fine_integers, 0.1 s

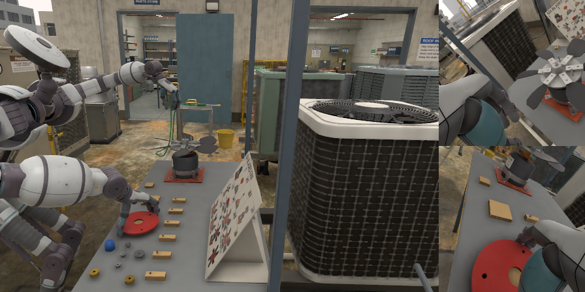R 549 -330 16, 0 0 -100, 61 80 0, 119, tips 22 -26 145, 30 141 147, 6 139 150. L 637 413 330, 1 0 -100, -89 46 0, 27, tips 21 -35 153, 34 -81 155, 9 -82 155. Base. Camera 752 -1294 637, 10 94 -31, 99 -10 2
54905,-32996,1602,-10048,-29745,10,11900,2193,-2624,14463,3036,14083,14682,579,13932,14971,63732,41338,32965,-16358,26750,-16,2654,2133,-3467,15290,3384,-8120,15461,912,-8204,15480,0,0,0

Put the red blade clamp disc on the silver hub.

54880,-32099,3946,-10055,-29761,0,11900,2132,-1924,14708,3009,13306,14973,586,13513,15033,63741,41323,32965,-16358,26749,-16,2648,2154,-3496,15305,3335,-8144,15463,909,-8198,15484,-4,-13,-1
